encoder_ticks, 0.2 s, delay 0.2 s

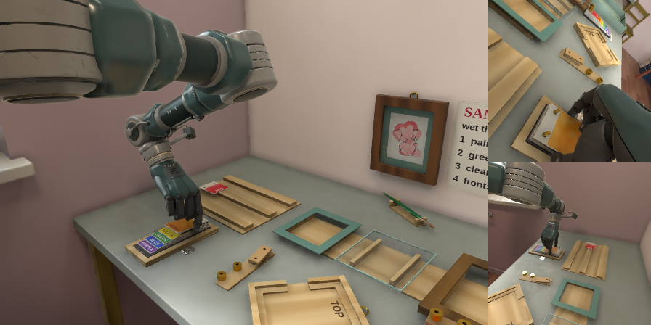R joints 77 45 -107 84 -91 99 9, 454 -281 35, 0 1 -100, -84 -54 -1, 35, tips 15 12 124, 15 81 125, 6 44 72, -10 40 64, -21 39 58. Torso joints 742. Base. Camera -308 -279 449, 92 -17 -35, -19 -98 -4
2921,2554,836,3001,1011,3179,2149,35,15,12,124,15,81,125,6,44,72,-10,40,64,-21,39,58,742,0,0,2048

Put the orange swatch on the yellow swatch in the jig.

2921,2555,836,3001,1011,3179,2149,38,15,10,124,15,82,125,6,44,72,-10,41,64,-21,39,58,742,0,0,2048
